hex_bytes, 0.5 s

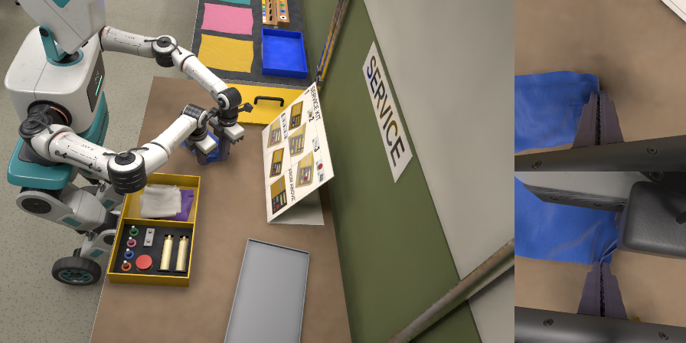R -53 1106 942, 9 98 18, 71 6 -70, 2. L 20 1114 977, -1 100 -6, 70 -4 -71, 3. Base. Camera 1131, 10 77 63, 99 -13 0

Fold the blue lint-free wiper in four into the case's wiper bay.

800800800800800800FF67F97F57F4800800800F4A800800800
